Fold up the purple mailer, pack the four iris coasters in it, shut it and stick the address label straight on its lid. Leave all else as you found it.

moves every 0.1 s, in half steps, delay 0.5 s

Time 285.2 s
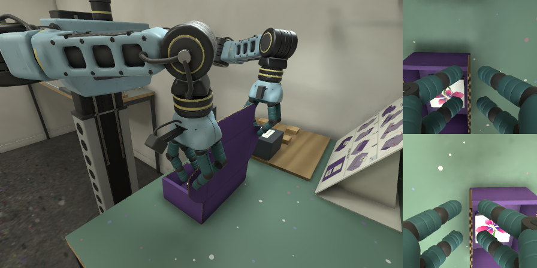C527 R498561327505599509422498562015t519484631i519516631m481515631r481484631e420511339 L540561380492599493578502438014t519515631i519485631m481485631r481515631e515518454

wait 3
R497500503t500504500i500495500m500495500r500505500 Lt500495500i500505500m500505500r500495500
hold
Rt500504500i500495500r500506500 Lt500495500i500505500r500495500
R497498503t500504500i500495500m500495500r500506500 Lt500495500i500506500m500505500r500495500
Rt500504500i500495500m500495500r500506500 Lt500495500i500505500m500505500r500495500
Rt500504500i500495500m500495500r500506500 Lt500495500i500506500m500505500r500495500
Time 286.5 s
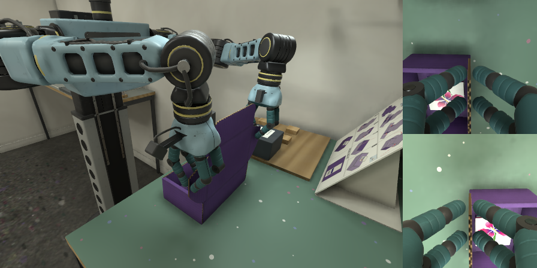C527 R498562327505599509422498562004t519489631i519510631m481509631r481491631e420511339 L540562380492599493578502438002t519509631i519491631m481490631r481510631e515518454

Rt500514493i500477487m500477487r500524486 Lr500479487
Rr500523487 Li500522487r500480488
Ri500479488 Lt500486493
hold
hold
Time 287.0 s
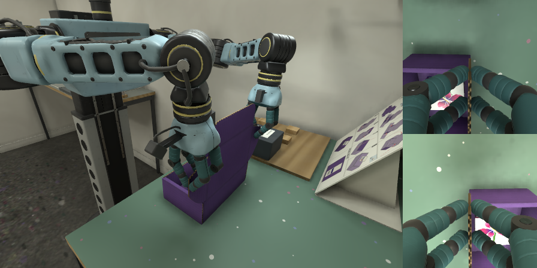C527 R498562327505599509422498562000t519492631i519507631m481508631r481493631e420511339 L540562380492599493578502438000t519507631i519493631m481493631r481507631e515518454

hold
hold
L497496503
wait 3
R490498509497522497500e483496489 L488498508497480497500
R483500517494544493500e462492477 L480498514494456493500
R475500527492568488500 L469500520491432490500e524520559
R470500533492582486500 L461500523487416490500e525518563
R470502538494590483500 L457502522484410492500
